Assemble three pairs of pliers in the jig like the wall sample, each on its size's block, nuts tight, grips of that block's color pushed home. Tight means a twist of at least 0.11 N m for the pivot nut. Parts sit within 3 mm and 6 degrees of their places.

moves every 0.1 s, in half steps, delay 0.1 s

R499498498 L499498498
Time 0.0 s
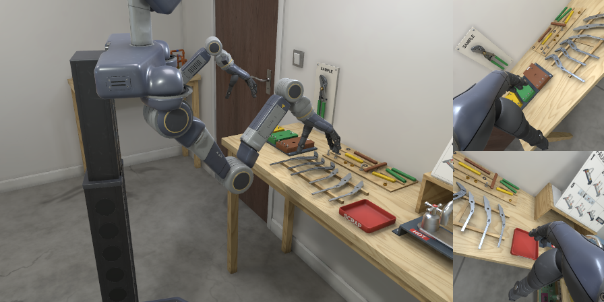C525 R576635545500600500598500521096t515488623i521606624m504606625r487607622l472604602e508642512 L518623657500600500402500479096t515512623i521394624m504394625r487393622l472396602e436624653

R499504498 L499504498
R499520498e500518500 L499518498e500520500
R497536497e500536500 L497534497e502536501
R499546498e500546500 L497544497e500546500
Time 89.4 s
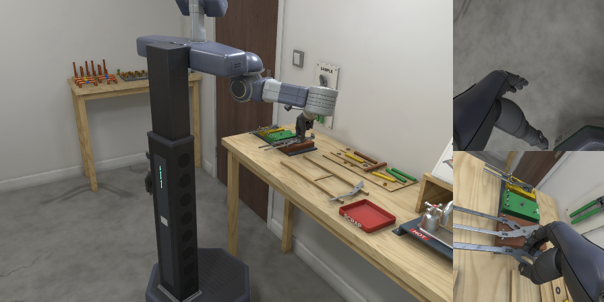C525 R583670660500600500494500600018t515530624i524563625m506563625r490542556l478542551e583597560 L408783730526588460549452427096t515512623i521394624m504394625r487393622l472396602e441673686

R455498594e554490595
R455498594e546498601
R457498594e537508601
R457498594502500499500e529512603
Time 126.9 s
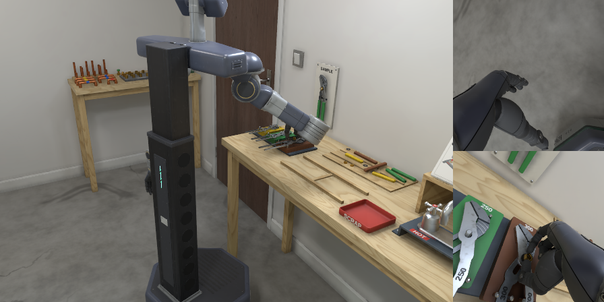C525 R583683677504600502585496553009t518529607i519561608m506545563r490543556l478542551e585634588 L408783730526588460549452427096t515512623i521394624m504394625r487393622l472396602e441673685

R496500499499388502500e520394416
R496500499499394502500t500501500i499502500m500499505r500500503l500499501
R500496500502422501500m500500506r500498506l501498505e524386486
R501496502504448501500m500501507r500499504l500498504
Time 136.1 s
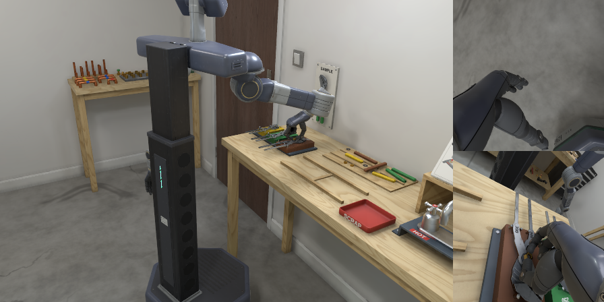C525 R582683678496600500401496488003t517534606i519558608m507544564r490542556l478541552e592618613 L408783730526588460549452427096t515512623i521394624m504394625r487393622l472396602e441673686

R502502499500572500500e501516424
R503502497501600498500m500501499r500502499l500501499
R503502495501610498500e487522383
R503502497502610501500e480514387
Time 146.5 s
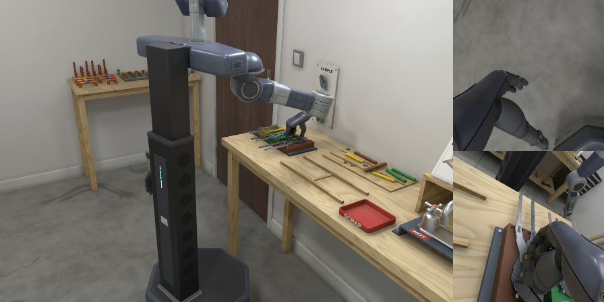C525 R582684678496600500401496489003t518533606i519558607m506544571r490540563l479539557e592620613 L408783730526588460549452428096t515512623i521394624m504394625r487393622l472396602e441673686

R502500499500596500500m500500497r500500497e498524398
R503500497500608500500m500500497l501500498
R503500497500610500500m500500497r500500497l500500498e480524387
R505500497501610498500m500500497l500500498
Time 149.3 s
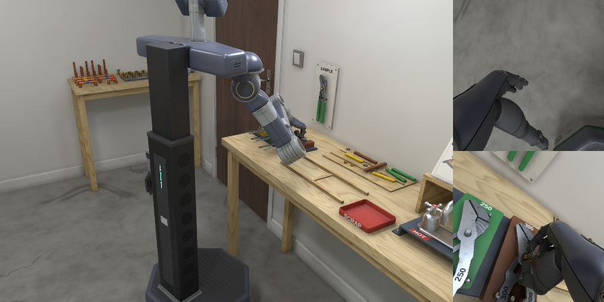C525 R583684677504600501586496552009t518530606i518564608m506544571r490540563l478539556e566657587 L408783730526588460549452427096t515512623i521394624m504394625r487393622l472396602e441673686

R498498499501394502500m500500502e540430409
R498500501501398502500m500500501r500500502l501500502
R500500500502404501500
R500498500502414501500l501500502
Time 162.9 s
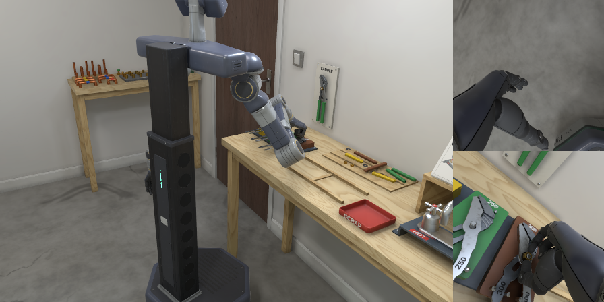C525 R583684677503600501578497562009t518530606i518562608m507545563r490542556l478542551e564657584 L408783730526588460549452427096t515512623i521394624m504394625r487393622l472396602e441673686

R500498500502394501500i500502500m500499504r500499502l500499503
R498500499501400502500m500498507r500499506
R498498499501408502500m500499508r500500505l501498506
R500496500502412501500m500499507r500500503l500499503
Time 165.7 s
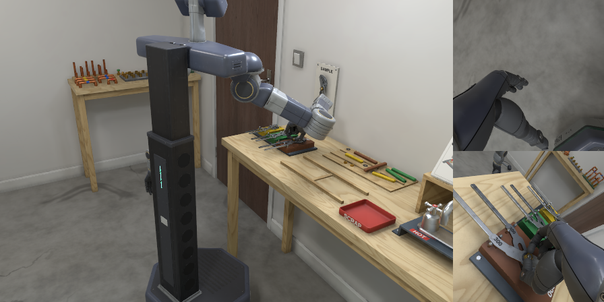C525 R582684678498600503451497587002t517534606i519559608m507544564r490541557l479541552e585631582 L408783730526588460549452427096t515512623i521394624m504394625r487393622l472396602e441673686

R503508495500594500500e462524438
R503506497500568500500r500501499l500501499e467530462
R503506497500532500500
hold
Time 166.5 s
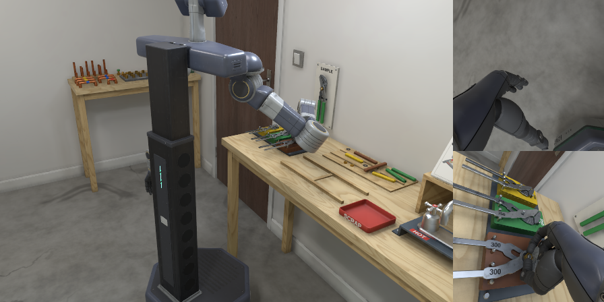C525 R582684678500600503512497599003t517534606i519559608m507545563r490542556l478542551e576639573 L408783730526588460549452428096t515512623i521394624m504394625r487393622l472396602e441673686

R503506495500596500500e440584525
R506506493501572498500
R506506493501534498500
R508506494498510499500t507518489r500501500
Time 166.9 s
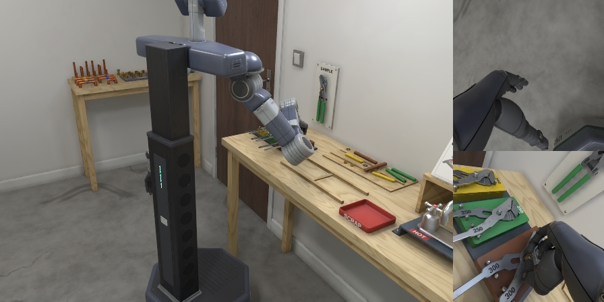C525 R582684678502600504556495582003t514534606i520559608m507545563r490542556l478542551e567651577 L408783730526588460549452428096t515512623i521394624m504394625r487393622l472396602e441673686

hold
Rt507517490i502482489
R508504494t503508496i500491496
R506502493t499500500i500501500r500499500
Rt500498500i500502500
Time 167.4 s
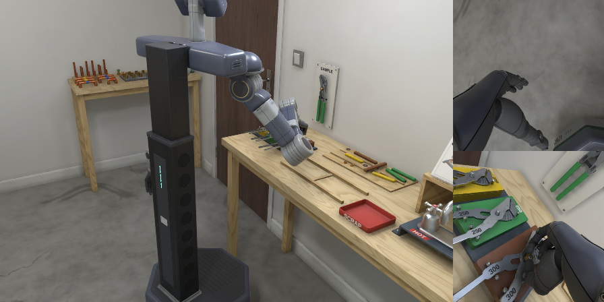C525 R582684678502600504557496582003t514534606i519559609m507545563r490543556l478542551e567651577 L408783730526588460549452427096t515512623i521394624m504394625r487393622l472396602e441673686

Rt503500500i500500499m500499505r500498504l500498504
R502500499500472500500t504503499i500495498m499499510r500498509l501497508
R498500499500432500500t504506498i500493497m500499506r500499505l501498505
R498498499500434500500m500500499r500501500l500501500
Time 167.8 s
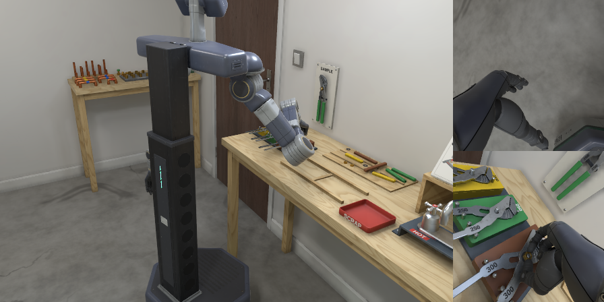C525 R583684677502600503544496590003t517534606i519559608m506543570r490540562l479539556e572645574 L408783730526588460549452427096t515512623i521394624m504394625r487393622l472396602e441673686

R499496498502468501500t501506497i501493497m500500497r500500497l501501497
Rt499506497m500500497r500500497
Ri501492496m500500497r500500497l501501498
Rl500500498
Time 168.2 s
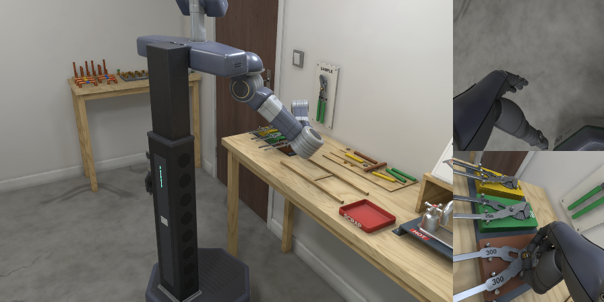C525 R583684677501600504523496597002t518535606i519559609m506543567r490540560l479540554e574641572 L408783730526588460549452427096t515512623i521394624m504394625r487393622l472396602e441673686

R498498499t500506497m500500497r500501498l500500498
Rm500501498r500501498l500501498
R498500499500516500500t501512494i503487492l500501499
R496502499500542500500t502517490i504482488r499501499
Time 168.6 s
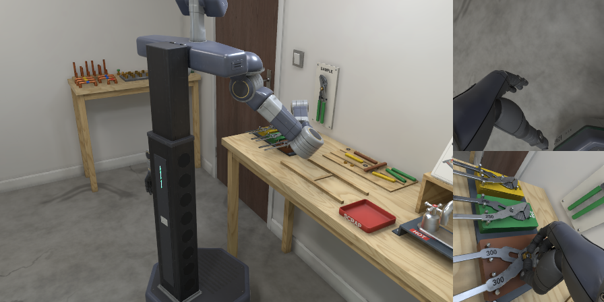C525 R583684678501600504527496596002t517535606i519559608m506544564r490542557l479541551e573643573 L408783730526588460549452427096t515512623i521394624m504394625r487393622l472396602e441673686

R494502498500560500500t502518490r499501499e469550525
R494502498500564500500t502519489i501481487
R499502498500550500500m500501499
Rt506519489
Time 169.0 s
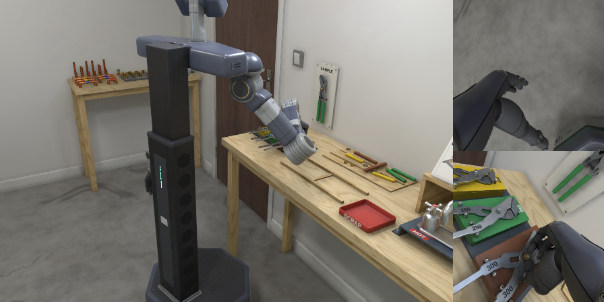C525 R583684677502600504561496579002t513535606i519559609m506545564r490542556l478541551e567653578 L408783730526588460549452427096t515512623i521394624m504394625r487393622l472396602e441673686

hold
R501504498498502499500
hold
hold
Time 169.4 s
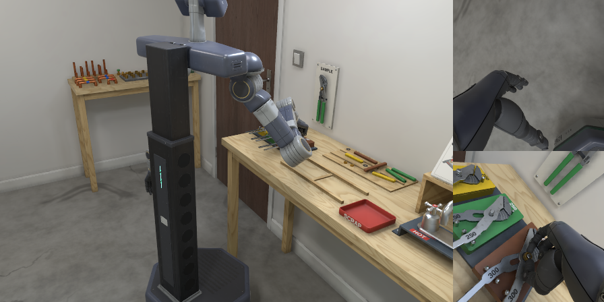C525 R583684677503600503565496576003t513535606i519559609m506545563r490542556l478541551e567653579 L408783730526588460549452427096t515512623i521394624m504394625r487393622l472396602e441673686

R499504498500518500500
R499504498500544500500
R499504498500560500500
R499504498500566500500e483528564
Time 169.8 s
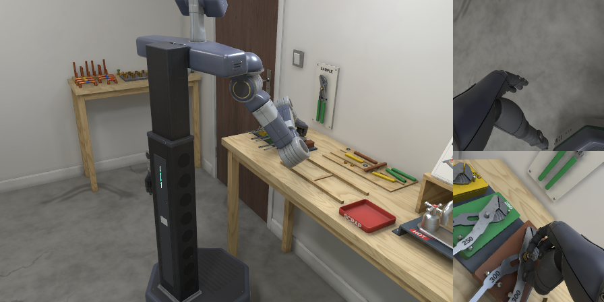C525 R583684677503600503579496561003t512535606i519559609m506545563r490542556l478541551e563658586 L408783730526588460549452427096t515512623i521394624m504394625r487393622l472396602e441673686

R499504498500550500500
R496502501500522500500
hold
R493500504500500500500
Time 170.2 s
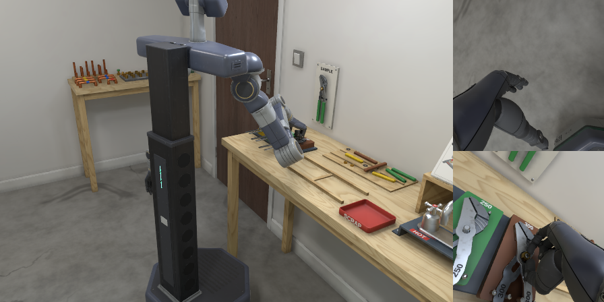C525 R583684676504600501593496536000t512537605i519556607m506545563r490542556l478541551e562660592 L408783730526588460549452427096t515512623i521394624m504394625r487393622l472396602e441673686

hold
Rt509518489i503484489r500501499l500501499
hold
hold
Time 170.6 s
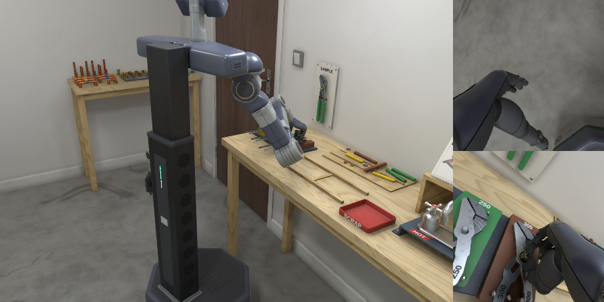C525 R583684676504600501594496535000t511538605i519555607m506545563r490543556l478542551e562660592 L408783730526588460549452427096t515512623i521394624m504394625r487393622l472396602e441673686

hold
hold
R490498506t506510495i502491495
R490496506t500501500i500499500
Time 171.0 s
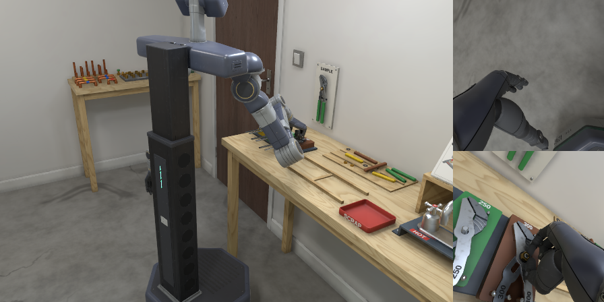C525 R583684676504600501594496535000t512538605i519555607m506545563r490543555l478542550e562660592 L408783730526588460549452427096t515512623i521394624m504394625r487393622l472396602e441673686

Rt500498500i500501500
R493498504500492500500t500496500i499503500
R495498503500466500500t501495500i499503499
R498498501500436500500t502493501i499506499m500499502r500499502l500499501e516474440
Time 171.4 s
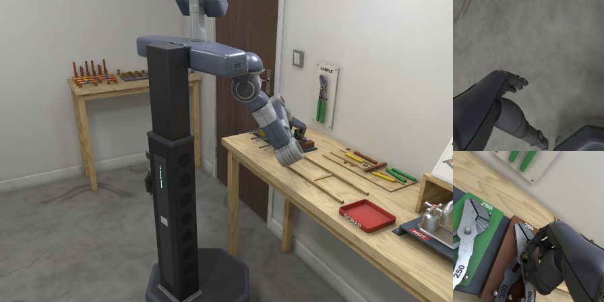C525 R583684677503600502591496540002t510535605i519558608m506545563r490543555l478542550e562659590 L408783730526588460549452427096t515512623i521394624m504394625r487393622l472396602e441673686

R498498499500422500500t506493502i499506500m500498506r500498504l500499503
R500500500500420500500t508500501i499500500m500498511r500497510l501497509
R500500500500420500500t506506499i501494499m500499508r500498507l501498507e542436443
R500498500502424501500t502503499i500497500m500500506r500499506l501498506
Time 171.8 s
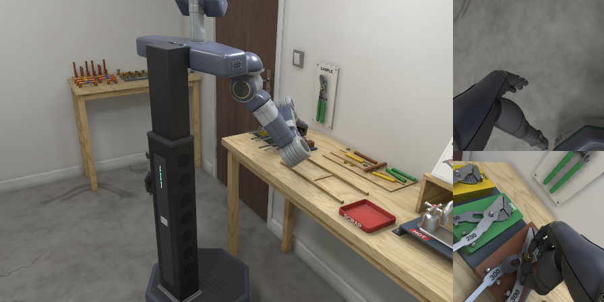C525 R582684678502600502555497583008t517530607i518562607m507543571r490540562l478540556e569649576 L408783730526588460549452427096t515512623i521394624m504394625r487393622l472396602e441673686

R502498499502452501500t500504500i500496501
R501498498t500501500i500499500l500500501
Rt501504498i501496498m500500498r500501498l500501498
Rt501506496i502494496m500500497r500500497l501500497
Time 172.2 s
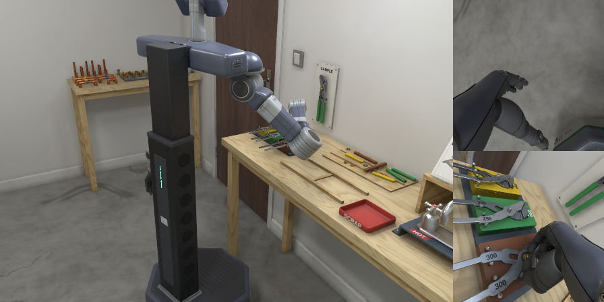C525 R583684678501600504529496596003t518534607i518560608m507543574r490540566l479539560e573643573 L408783730526588460549452427096t515512623i521394624m504394625r487393622l472396602e440673686

Ri501494496m500500497l501501497
Rt500507497i501492496m500500497r500500497l501501497
Rm500500497r500500497
Rm500500497l500500498
R499500498500514500500t501511494i502488493m500500497r500500497l500500498
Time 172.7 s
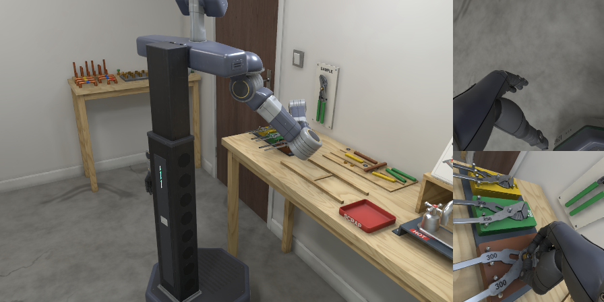C525 R583684678501600504529496596002t518534606i518559608m507543569r490540561l479540555e573643573 L408783730526588460549452427096t515512623i521394624m504394625r487393622l472396602e440673686

R499502498500540500500t502517490i504483489m500500497l500500498
R499504498500558500500t503518490m500500497r500501497l500501498
R499504498500566500500i504482489m500500497l500501498
R501504498500554500500m500501498e476540537
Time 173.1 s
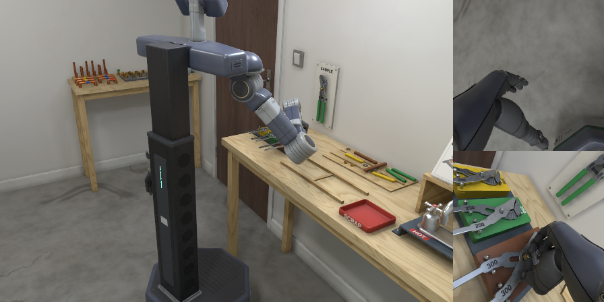C525 R582684677502600503557496582002t515534606i518560608m507543566r490540558l479541553e566653579 L408783730526588460549452427096t515512623i521394624m504394625r487393622l472396602e440672686

Rm500501498r500501499
R501506498
R501506498500502500500
Rm500501499r499501499l500501499
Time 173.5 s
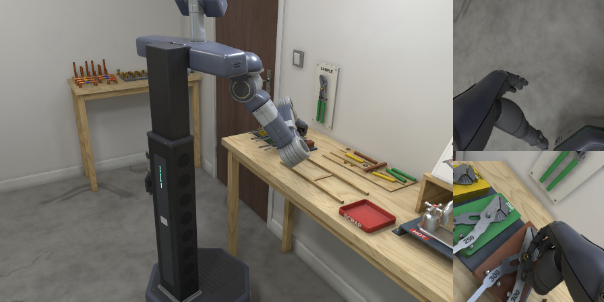C525 R583684677503600503570496571003t515534606i518560608m507544563r490541557l478541552e565655581 L408783730526588460549452427096t515512623i521394624m504394625r487393622l472396602e441673686

hold
R500504500t503510496i502490495r500501500
R500502500498500499500t501500500i500499500m500499501r501499501l500499501
R500500500t500498500i500501500
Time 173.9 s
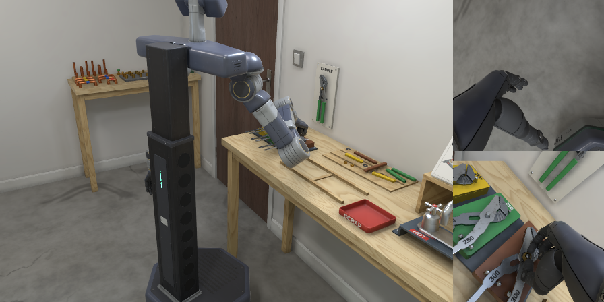C525 R583684677503600503571496571003t515534606i518559608m507545563r490542557l478542551e565655581 L408783730526588460549452427096t515512623i521394624m504394625r487393622l472396602e441673686

Rt500497500i500503500
R498502499500476500500t500496500i500504500
R498500499500434500500
R501498498500410500500
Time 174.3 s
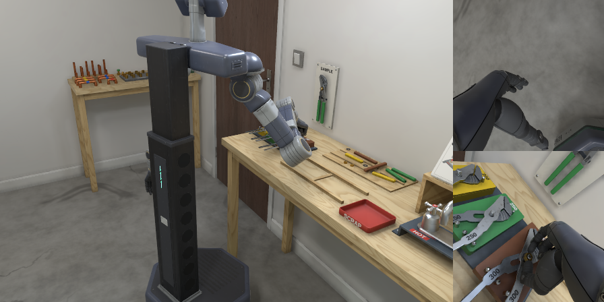C525 R582684678502600502553497585009t515530606i518563608m507544564r491541557l478541552e569650577 L408783730526588460549452427096t515512623i521394624m504394625r487393622l472396602e441673686

R501498498502406501500t501500500i499501500m500499505r500499502l501499502
R500498500502410501500t502500500m500499507r499499506l501498503
R499498502502414501500m500499507l501499506
R499496502502416501500i500499500m500501507r499500507l500499504
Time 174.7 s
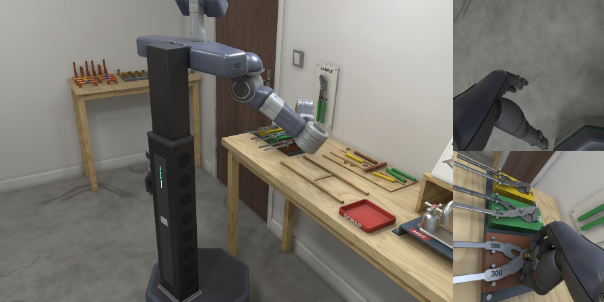C525 R582684678500600503488497599009t516530606i518564608m507543570r490540562l479539555e580634574 L408783730526588460549452427096t515512623i521394624m504394625r487393622l472396602e441673686

R499496502502410501500t501505500i501495500l500500504
R498496501502402501500
R496496501501424502500i501495500
R498498501502464501500i500500499
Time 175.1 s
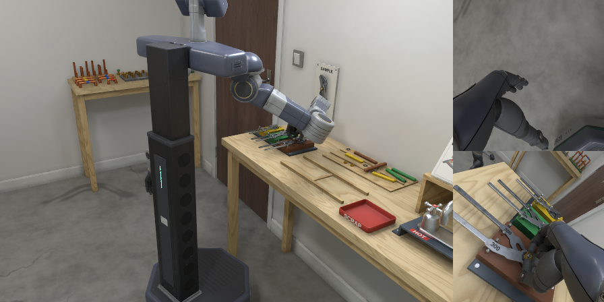C525 R582684678497600503432496573004t517533606i518560608m507544574r490540566l478539559e586631586 L408783730526588460549452427096t515512623i521394624m504394625r487393622l472396602e441673686

Rt500499499i500498498r500500499
R497498497500500500500t500502498i500495497m500500497r500500498l501500499
Rt501505497i501492497r500500497l501500497
Rm500500497r500500497
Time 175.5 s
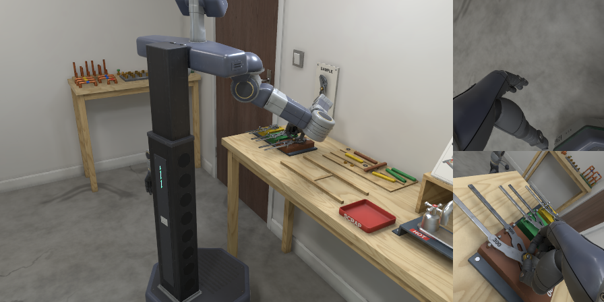C525 R582683678497600503429496570003t517533606i518558607m507544572r490540565l479539558e586631587 L408783730526588460549452427096t515512623i521394624m504394625r487393622l472396602e441673686

Rt501507497i501492497m500500497r500500497
R501504498500518500500t502513494i503488494m500500497r500500497l500500498
R501506496500544500500t503518490i504483489m500500497r500500497l500500498e487504463
R501508496500560500500t502518490m500500497l501501498
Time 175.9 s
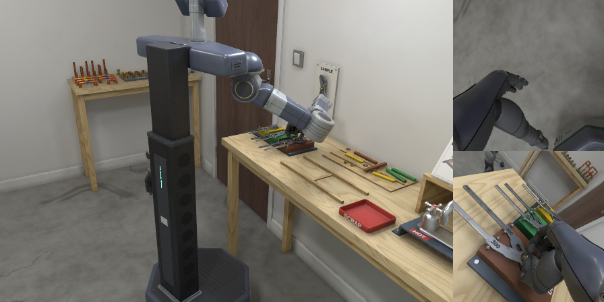C525 R582683679497600503440496580002t518534606i522558608m507544569r490540561l479539555e585631583 L408783730526588460549452428096t515512623i521394624m504394625r487393622l472396602e441673686

R499508496500564500500i500482489m500500497r500501497l501501498
R502508499500550500500t505518490i503481488m500500497l500501498
R504508501500524500500m500500497r500501497l500500498
hold
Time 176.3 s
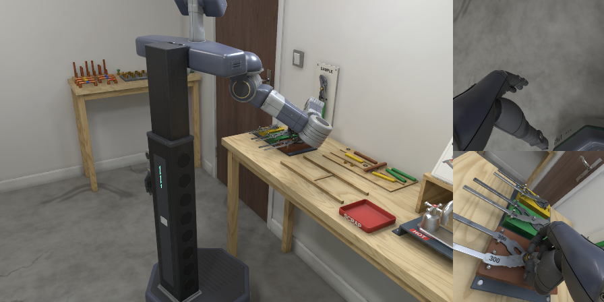C525 R582683678499600504469496595003t513534606i518559608m507544565r490541558l479540553e582632576 L408783730526588460549452427096t515512623i521394624m504394625r487393622l472396602e440673686

Rt508518489m500501498r500501498l500501499
Rt508518490i504481488l500501499
R506508502500494500500t504509496i502490495
R506506502498480499500t500499500i500499500m500499501r500499501l500499501
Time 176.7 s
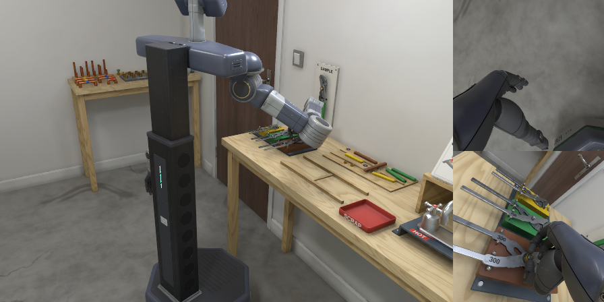C525 R582683678498600504467496594003t513534606i519559608m507545563r490541557l478541551e582632576 L408783730526588460549452427096t515512623i521394624m504394625r487393622l472396602e440673686

R504506501498478499500t499498500i499502500l500499501e510494515
Ri499501500
R502484499i500502500
R501452496t500497500i500503500
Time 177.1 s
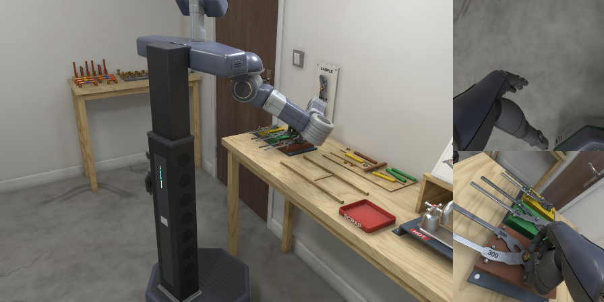C525 R583683678498600503458497591005t512532606i518560608m507544564r490540558l478540552e584631579 L408783730526588460549452427096t515512623i521394624m504394625r487393622l472396602e441673686

R520436495502504501500t502493500i499509499m500500504r500500503l501500502e514468495
R552440493500514500500t503494501m500500506r500500504
R570456492499534502500t503496501i499505500m500499507r500499504l501499505
R570478494498558506500t503499500m499500506r500500502
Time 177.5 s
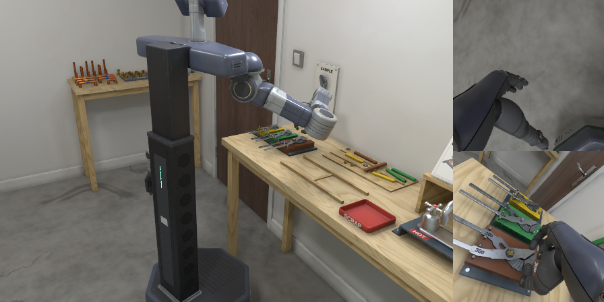C525 R592671677498600503470496595015t515526606i517569608m507544570r490540561l479540555e586625577 L408783730526588460549452427096t515512623i521394624m504394625r487393622l472396602e441673686

R564492494498572508500r500500502l500500503e498482477
R555498494498576506500r500500502l500500502
R550498492498576506500m500500501r500500502l500500502
R547498494500578506500r500500502
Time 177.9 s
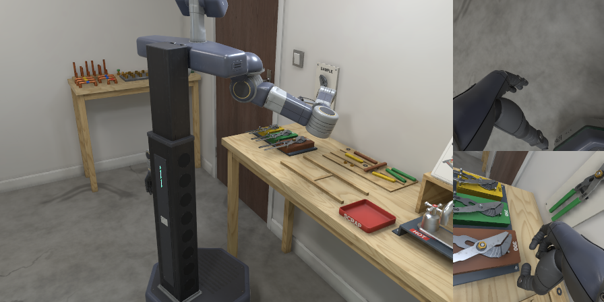C525 R605670676494600504525498597016t517526606i517569608m506544573r490540564l479539558e585622572 L408783730526588460549452427096t515512623i521394624m504394625r487393622l472396602e441673685

R545500495502578507500r500500502
R543500495504576507500
R543498495505576505500e502514517
R543498493505578505500e505516528
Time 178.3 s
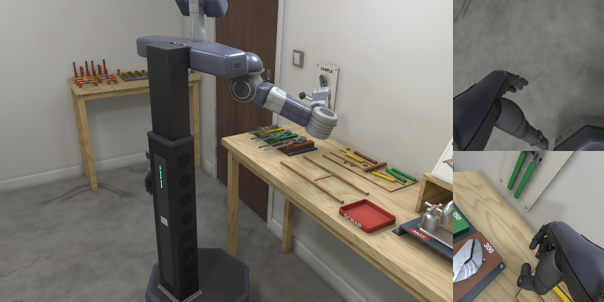C525 R615670675493599510574498568016t517526606i517569608m506543574r490540566l479539559e585624574 L408783730526588460549452427096t515512623i521394624m504394625r487393622l472396602e441673685

R543500493505578503500e507518537
R543502495505578503500e507522545
R545504495505578503500e509520552
R545506493508578502500e510516556
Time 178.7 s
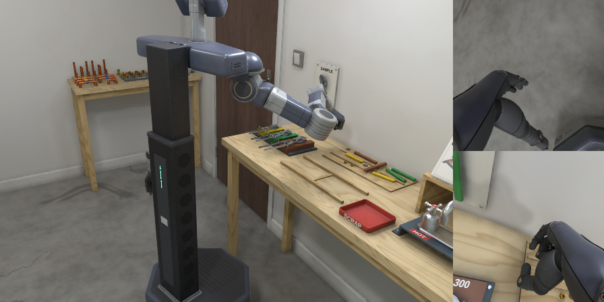C525 R625671674498599517599500516016t517526606i517569608m506543574r490540566l479539559e587628583 L408783730526588460549452427096t515512623i521394624m504394625r487393622l472396602e441673686

R548508492508578500500e509512560
R550512492506576500500e509508569
R555524494504568499500e505508566
R562540494505554497500e501508558
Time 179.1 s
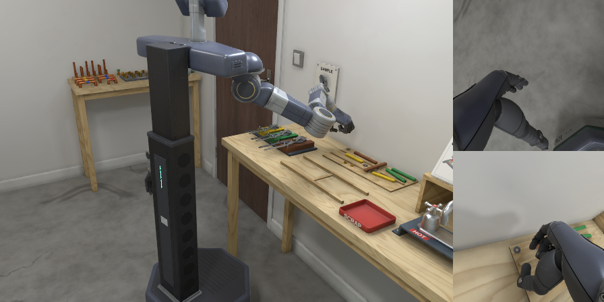C525 R639675672509597520590500457016t517526606i517569608m506543574r490540566l479539559e589630596 L408783730526588460549452427096t515512623i521394624m504394625r487393622l472396602e441673685

R552548493502534499500
R530550496
R511538497501502498500
hold
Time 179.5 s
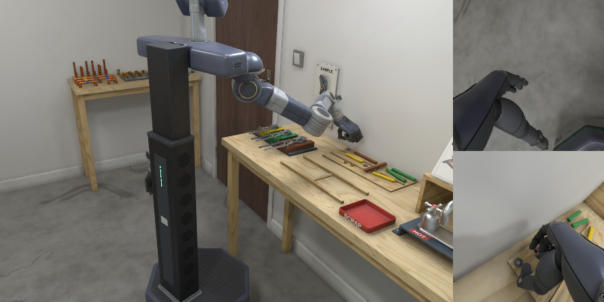C525 R645684672512597520585500447016t517526606i517569608m506543574r490540566l479539559e587633602 L408783730526588460549452427096t515512623i521394624m504394625r487393622l472396602e441673686

hold
R499498498
hold
Re508486500
R498498499e517466498
